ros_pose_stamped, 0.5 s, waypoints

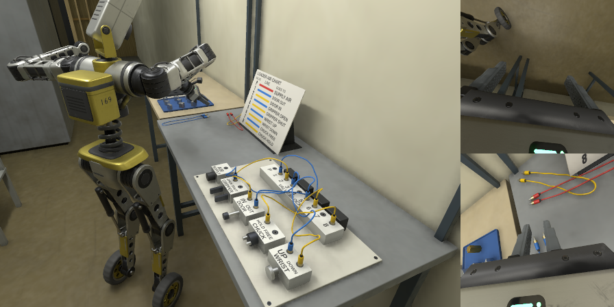R 568 -96 987, 64 -41 -65, -70 -65 -28, 24. L 260 440 1067, 0 0 -100, 64 77 0, 110. Base. Camera -697 -914 1491, 77 41 -49, 47 -88 0
right_pose: {position: {x: 0.5682, y: -0.0959, z: 0.9871}, orientation: {x: 0.809, y: -0.414, z: 0.416, w: 0.040}}
right_gripper: {position: 0.0240}
left_pose: {position: {x: 0.2603, y: 0.4399, z: 1.0666}, orientation: {x: -0.341, y: -0.940, z: -0.001, w: 0.000}}
left_gripper: {position: 0.1100}
base: {forward: 0.0000, left: 0.0000, turn_left: 0.000}

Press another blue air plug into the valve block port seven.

right_pose: {position: {x: 0.5753, y: -0.0712, z: 0.9296}, orientation: {x: 0.858, y: -0.239, z: 0.439, w: 0.120}}
left_pose: {position: {x: 0.2603, y: 0.4398, z: 1.0666}, orientation: {x: -0.341, y: -0.940, z: 0.000, w: 0.000}}
